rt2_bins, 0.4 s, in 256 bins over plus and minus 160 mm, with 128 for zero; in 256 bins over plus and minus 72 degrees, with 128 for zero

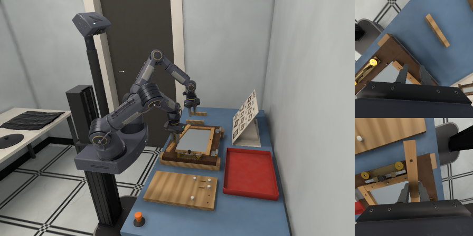R 368 76 144, 0 -1 -100, -98 20 0, 23. L 413 440 153, 1 0 -100, 73 68 1, 31. Base. Camera 692 -1090 907, -22 87 -45, 97 22 -5

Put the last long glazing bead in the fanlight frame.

0 118 182 113 128 127 145 230 128 128 128 128 128 128 183 128 128 128
